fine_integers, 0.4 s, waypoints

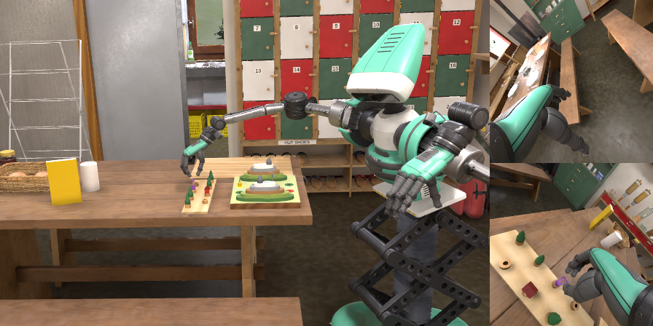R 688 -465 93, 4 0 -100, 100 0 4, 19, tips 15 30 124, 24 64 126, 7 64 126, -10 40 66, -21 39 60. L 375 544 284, -1 0 -100, -100 0 1, 96, tips 15 12 123, 21 -106 124, 4 -106 125, -13 -107 122, -28 -104 102. Base. Camera 986 1408 693, -25 -92 -29, -96 27 -3
68793,-46536,9306,22012,22055,394,1914,1485,2987,12415,2366,6376,12576,664,6426,12568,-978,4041,6578,-2115,3906,5953,37462,54433,28406,22146,-22184,-117,9600,1505,1201,12308,2111,-10568,12423,397,-10621,12529,-1254,-10690,12154,-2813,-10439,10221,0,0,0

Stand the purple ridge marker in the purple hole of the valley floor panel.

69085,-46818,4207,21973,21943,553,1911,1474,2916,12461,2413,6434,12575,666,6419,12569,-983,4033,6490,-2091,3899,5957,37380,54407,28498,22149,-22190,-101,9600,1503,1201,12308,2111,-10568,12423,397,-10621,12529,-1254,-10690,12154,-2813,-10439,10221,3,11,3
